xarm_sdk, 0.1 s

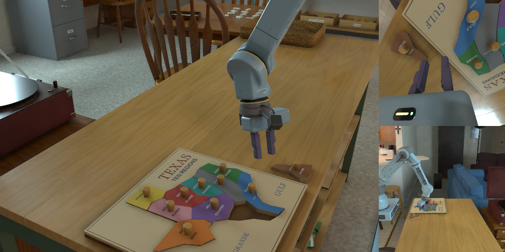R 443 -31 65, -25 16 -96, 53 85 0, 27. Base. Camera 205 698 530, 44 -77 -47, -87 -49 0
arm.set_servo_cartesian([442.6, -31.3, 65.5, 179.7, -17.0, 148.0])
arm.set_gripper_position(313)
base.move(0.0, 0.0, 0.0)

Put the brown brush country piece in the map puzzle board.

arm.set_servo_cartesian([412.2, -58.2, 65.3, 179.6, -19.6, 129.7])
base.move(0.0, -0.1, 0.0)
